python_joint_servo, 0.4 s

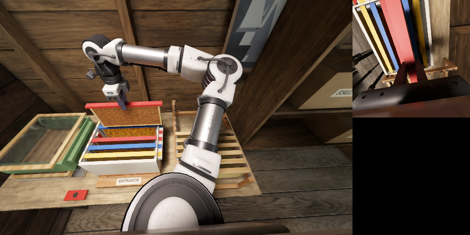R joints 31 111 -78 108 -67 95 -10, 639 202 378, 0 0 -100, 100 -1 0, 21. Torso joints 683. Base. Camera 248 -4 732, 65 -4 -76, -5 -100 0
arm.servo_j([0.545, 1.929, -1.354, 1.881, -1.163, 1.658, -0.171])
arm.gripper.move(0.021)
torso.move(0.683)
base.move(0.000, 0.000, 0.000)

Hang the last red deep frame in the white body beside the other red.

arm.servo_j([0.447, 1.930, -1.365, 1.889, -1.163, 1.643, -0.070])
arm.gripper.move(0.000)
torso.move(0.684)
